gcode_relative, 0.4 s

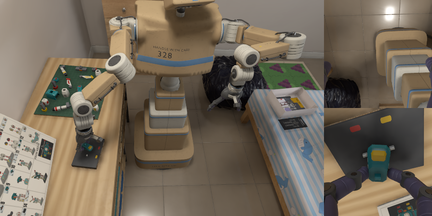R 450 -453 855, -3 -19 -98, 90 -44 6, 22, tips 0 -18 145, 0 20 146. L 345 220 997, 0 0 -100, 0 -100 0, 126, tips 0 75 146, 0 -74 147. Base. Camera 943 -171 1784, -61 9 -79, 6 100 7

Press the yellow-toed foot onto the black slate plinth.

T1 G91 G1 X29.3 Y2.0 Z-22.1 A0.3 B3.7 C13.9 S7.1
T2 G91 G1 X0.1 Y-0.3 Z0.0
